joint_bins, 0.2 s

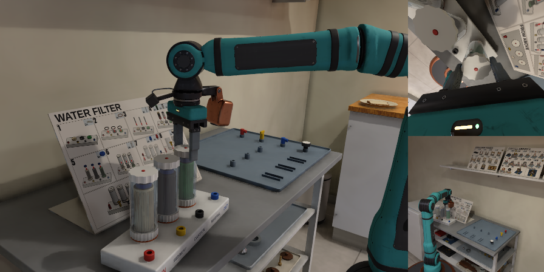R joints -27 -8 105 0 84 138, 513 234 175, 0 -1 -100, 93 -35 0, 61. Camera 10 891 461, 54 -79 -28, -82 -57 4

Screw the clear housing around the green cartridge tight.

128 128 128 128 128 128 158
